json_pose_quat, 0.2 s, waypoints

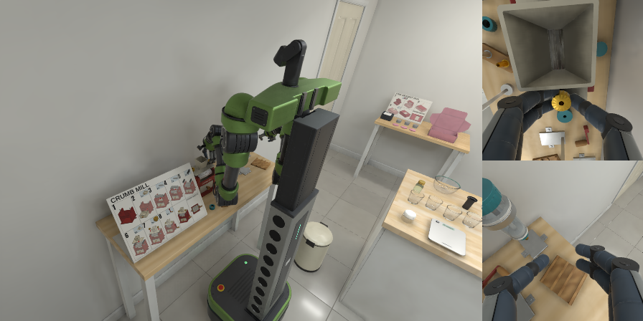R 372 -469 197, 49 -41 -77, -64 -77 -1, 36, tips 0 -27 145, 12 26 146, -12 26 146. L 456 -3 170, 0 0 -100, 99 -16 0, 13, tips 0 16 144, 12 -13 145, -12 -16 146. Base. Camera -425 885 981, 50 -68 -53, -76 -64 11
{"right": {"position": [0.372, -0.469, 0.197], "rotation": [0.115, 0.883, -0.323, 0.322], "gripper": 0.036, "thumb": [0.000, -0.027, 0.145], "index": [0.012, 0.026, 0.146], "middle": [-0.012, 0.026, 0.146]}, "left": {"position": [0.456, -0.003, 0.170], "rotation": [0.002, 0.762, 0.648, 0.001], "gripper": 0.013, "thumb": [0.000, 0.016, 0.144], "index": [0.012, -0.013, 0.145], "middle": [-0.012, -0.016, 0.146]}, "base": [0.000, 0.000, 0.000]}

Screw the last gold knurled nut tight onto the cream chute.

{"right": {"position": [0.371, -0.469, 0.197], "index": [0.012, 0.025, 0.146]}, "left": {"position": [0.455, -0.003, 0.171], "rotation": [0.001, 0.763, 0.646, 0.001], "gripper": 0.000, "thumb": [0.000, 0.003, 0.139], "index": [0.012, -0.004, 0.142], "middle": [-0.012, -0.005, 0.142]}}
